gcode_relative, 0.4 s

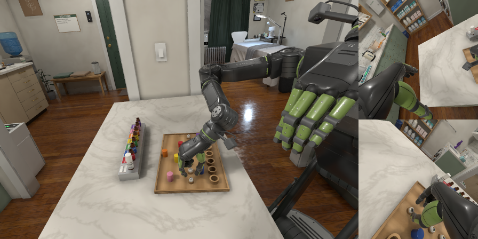R 545 -132 51, 5 -1 -100, 96 -26 5, 13, tips 15 27 125, 16 66 125, 6 44 75, -10 40 66, -21 39 59. L 448 130 335, 0 0 -100, -100 0 0, 96, tips 15 12 123, 21 -106 124, 4 -106 125, -13 -107 122, -28 -104 102. Base. Camera 746 290 511, -33 -81 -48, -91 41 -6

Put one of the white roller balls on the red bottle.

T1 G91 G1 X0.0 Y-0.4 Z-24.2 A0.0 B0.0 C0.0 S12.8
